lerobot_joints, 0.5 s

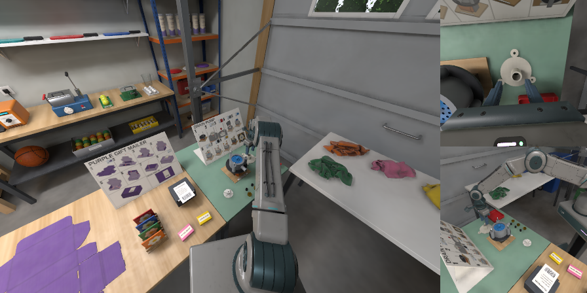R joints 19 65 2 59 -2 55 -46, 699 -210 89, 0 0 -100, 47 -88 0, 48. Torso joints 604. Base. Camera 6 135 821, 72 -13 -68, -18 -98 0
{"j1.pos": 18.9, "j2.pos": 65.4, "j3.pos": 1.5, "j4.pos": 58.9, "j5.pos": -1.6, "j6.pos": 55.5, "j7.pos": -45.5, "grip.pos": 44, "t1.pos": 604.3, "forward.pos": 0.0, "left.pos": 0.0, "turn_left.pos": 0.0}

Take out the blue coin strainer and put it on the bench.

{"j1.pos": 14.4, "j2.pos": 47.1, "j3.pos": 1.7, "j4.pos": 80.3, "j5.pos": -1.5, "j6.pos": 52.5, "j7.pos": -40.5, "grip.pos": 27, "t1.pos": 604.2, "forward.pos": 0.0, "left.pos": 0.0, "turn_left.pos": 0.0}
